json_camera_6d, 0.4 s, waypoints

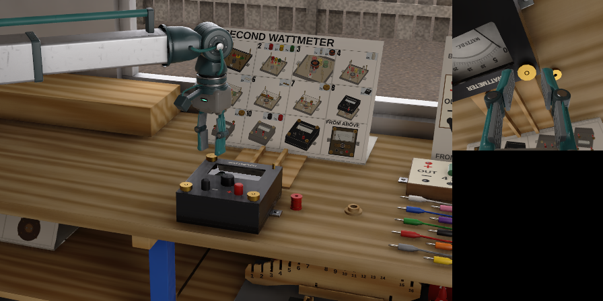R -31 -11 1619, -1 93 38, -81 -23 54, 33. Base. Camera 702, 1 -93 -38
{"arm": {"position": [-0.031, -0.011, 1.619], "rotation": [-0.592, 0.301, -0.748, -0.806, -0.231, 0.545], "gripper": 0.033}, "base": [0.000, 0.000, 0.000]}

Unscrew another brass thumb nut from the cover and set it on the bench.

{"arm": {"position": [-0.031, 0.004, 1.624], "rotation": [-0.823, 0.209, -0.528, -0.568, -0.316, 0.760], "gripper": 0.033}, "base": [0.000, 0.000, 0.000]}
